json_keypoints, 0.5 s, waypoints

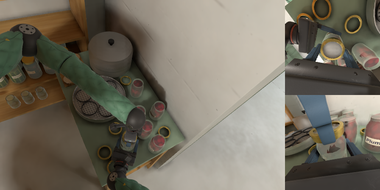R 671 -61 882, 90 40 -17, 41 -91 0, 77. L 666 -64 943, 0 -1 -100, 87 49 0, 71. Base. Camera 374 -191 1811, 51 22 -83, 61 -78 16
{"right": {"points": [563.3, -108.8, 902.4, 651.4, -16.1, 882.0, 691.1, -105.1, 881.8]}, "left": {"points": [665.9, -62.4, 1062.6, 705.9, -41.4, 942.5, 626.5, -85.9, 942.8]}, "base": [0.0, 0.0, 0.000]}

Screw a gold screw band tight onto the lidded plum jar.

{"right": {"points": [563.8, -109.7, 901.9, 654.1, -21.7, 881.5, 689.6, -101.7, 881.2]}, "left": {"points": [666.9, -61.5, 1058.7, 700.0, -84.3, 938.7, 634.1, -37.5, 938.8]}, "base": [0.0, 0.1, 0.000]}
